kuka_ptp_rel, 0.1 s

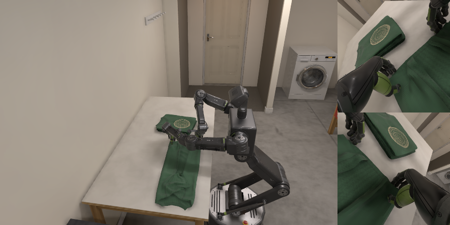R joints 111 13 -120 123 -88 92 -2, 342 -109 19, -1 7 -100, 29 -95 -6, 31, tips 15 28 123, 21 72 125, 4 75 125, -13 72 121, -28 74 110. L joints 83 -3 -84 43 107 -69 -56, 552 -96 20, 1 8 -100, 10 99 8, 38, tips 15 -21 124, 21 -74 125, 4 -74 125, -12 -74 122, -28 -76 109. Torso joints 314. Base. Camera 209 1463 1201, 20 -85 -49, -98 -19 -6

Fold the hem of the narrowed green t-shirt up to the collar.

R: PTP_REL {A1 -0.09, A2 -0.23, A3 0.07, A4 -0.12, A5 0.06, A6 0.02, A7 0.12}
R: GRIP(0.0)
R: SET_thumb({thumb_x 0.9, thumb_y 9.2, thumb_z -3.9})
R: SET_index({index_x -0.5, index_y -5.5, index_z -1.3})
R: SET_middle({middle_x 0.0, middle_y -3.0, middle_z -0.6})
R: SET_ring({ring_x 0.0, ring_y -1.8, ring_z 0.0})
L: PTP_REL {A1 -0.07, A2 0.09, A3 0.02, A4 -0.01, A5 -0.02, A6 -0.01, A7 -0.12}
L: GRIP(8.4)
L: SET_thumb({thumb_x 1.4, thumb_y -14.1, thumb_z -4.9})
L: SET_index({index_x 0.0, index_y 7.5, index_z -1.7})
L: SET_middle({middle_x 0.0, middle_y 4.5, middle_z -0.7})
L: SET_ring({ring_x 0.0, ring_y 0.9, ring_z 0.0})
L: SET_little({little_x 0.0, little_y 1.0, little_z 0.0})
